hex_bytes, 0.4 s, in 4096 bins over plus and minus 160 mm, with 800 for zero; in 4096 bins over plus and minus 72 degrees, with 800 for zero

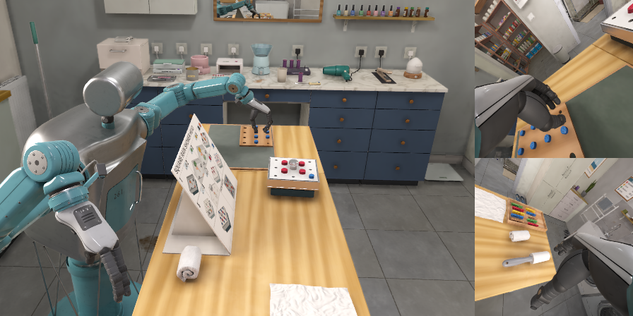R -229 515 574, 0 100 0, 71 0 -71, 96, tips 15 -12 123, 21 106 124, 4 106 125. L 104 662 1629, 0 100 0, -99 0 -14, 22, tips 16 -28 124, 23 -66 126, 6 -66 125. Base. Camera 1588, 0 44 90, 100 -1 0

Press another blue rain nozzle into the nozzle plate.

80080080080080080000080080080080080080080080080066386B9AA8028037D1C4D800800800800800800800800800800800800
